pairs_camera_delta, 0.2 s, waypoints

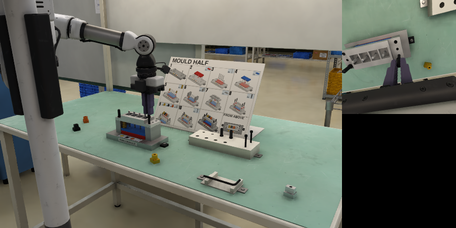R -77 -12 1116, 3 95 30, 81 16 -56, 9. Base. Camera 452, -2 -95 -30

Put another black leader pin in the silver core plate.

position x=+0 y=+6 z=+2 grip=-9 | base forward=+0 left=+0 turn_left=+0.0
